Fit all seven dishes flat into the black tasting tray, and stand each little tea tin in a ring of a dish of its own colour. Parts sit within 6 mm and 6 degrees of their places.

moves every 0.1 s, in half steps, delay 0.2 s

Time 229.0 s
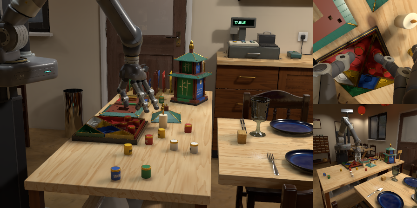C515 R483598644501600501572500430044t500465675i530614666m500533678r470612667e418457635

R605500474500548500500r500506495
R603500475500550500500
R603500475499550498500i500504496
R603504475499546498500r500501499
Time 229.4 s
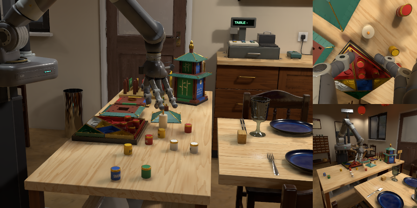C515 R506597639499600501542501409045t500465675i530621660m500533678r470623658e431469636

R602508476499544498500
R594524478499538498500
R578540483499532498500
R547550489501522497500
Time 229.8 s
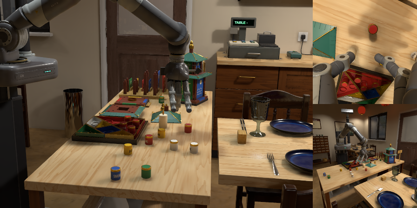C515 R529599633499600500507500400045t500465675i530621660m500533678r470625657e443487637

R519546493501512497500
R504526495
R500508500
hold
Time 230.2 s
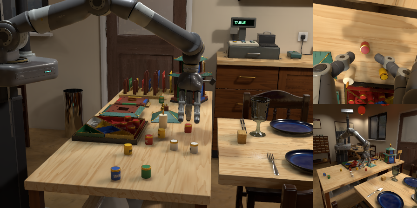C515 R537609631498600501492501400045t500465675i530621660m500533678r470625657e448499637

R500498500499500498500
hold
hold
R500514500t500503500i500504497m500496500
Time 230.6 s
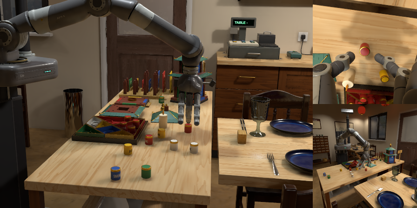C515 R537609631500600500492500400045t500465675i530621660m500533678r470625657e448499637

R500528500t500504500m500495500
R498532501
R500526500t500504500m500495500
R499518498t500504500m500496500
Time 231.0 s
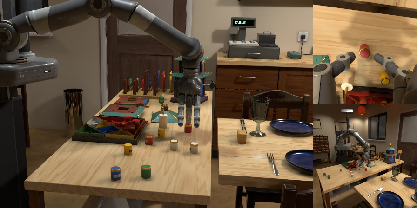C515 R537613631500600500492500400039t500467675i530624658m500530678r470625657e449501637

R499510498m500496500
Rt500504500m500496500
Rm500496500
Rt500504500m500496500
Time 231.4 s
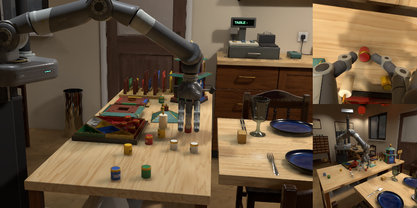C515 R537616631500600500492500400031t500471675i530625657m500525678r470625657e449503637

R500496500t500499500m500499500
R500472500t500503499i500498502m500494498r500498502
R496446500t500507498i500493506m500487495r500493506
R475426505t500511497m500483494r500493506
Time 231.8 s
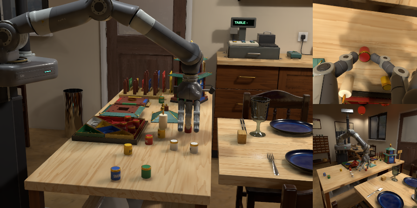C515 R537616631500600500492500400027t500472675i530625657m500523678r470625657e449501637

R450424510i500493506r500492506
R426440515t500511497i500492506r500492506
R405466520i500492506r500492506
R397484522i500492506r500492505
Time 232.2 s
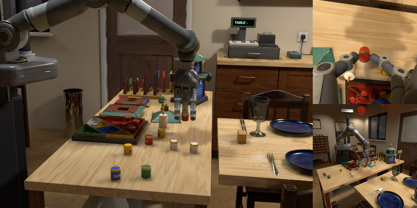C515 R530600632501600500492500400024t500474675i530618663m500521677r470617663e440482639

R397494522i500492505r500492505e445428504
R396500520m500484494r500492505
R396500520i500497502r500492505
R396500523i500496502r500492505
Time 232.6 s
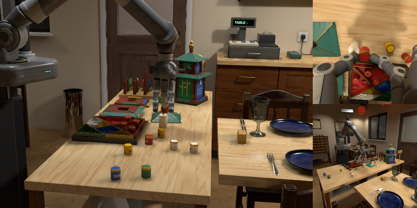C515 R507597638501600500492500400024t500474675i530607671m500521677r470607670e428465640

R396500523
R396500520
R396500520i500497501
R397502522i500496502
